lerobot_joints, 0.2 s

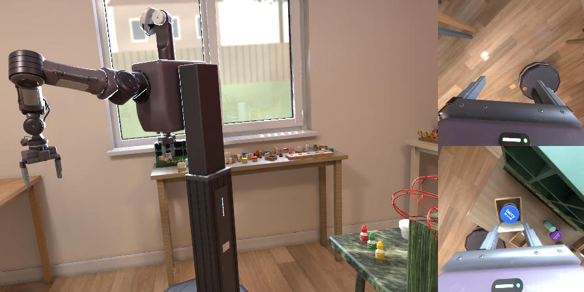R joints 66 53 -75 61 -79 -10 100, 535 -425 98, 0 0 -100, -8 -100 0, 51. L joints -24 106 6 115 -67 6 121, 372 411 189, 0 0 -100, 0 -100 0, 110. Torso joints 770. Base. Camera -892 980 481, 58 -79 -17, -81 -58 -7
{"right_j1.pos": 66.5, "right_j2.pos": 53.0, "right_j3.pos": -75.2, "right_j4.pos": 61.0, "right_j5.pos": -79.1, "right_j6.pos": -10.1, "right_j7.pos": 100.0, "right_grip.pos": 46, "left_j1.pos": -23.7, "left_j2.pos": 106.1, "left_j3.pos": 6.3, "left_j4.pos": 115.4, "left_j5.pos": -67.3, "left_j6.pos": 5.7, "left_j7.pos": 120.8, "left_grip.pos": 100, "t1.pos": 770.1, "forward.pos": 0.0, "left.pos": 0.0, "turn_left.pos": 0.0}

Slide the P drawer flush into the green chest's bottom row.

{"right_j1.pos": 65.5, "right_j2.pos": 53.1, "right_j3.pos": -73.3, "right_j4.pos": 61.1, "right_j5.pos": -79.8, "right_j6.pos": -11.1, "right_j7.pos": 118.1, "right_grip.pos": 39, "left_j1.pos": -23.6, "left_j2.pos": 106.1, "left_j3.pos": 6.3, "left_j4.pos": 115.4, "left_j5.pos": -67.3, "left_j6.pos": 5.7, "left_j7.pos": 120.8, "left_grip.pos": 100, "t1.pos": 769.7, "forward.pos": -0.1, "left.pos": -0.2, "turn_left.pos": 0.0}
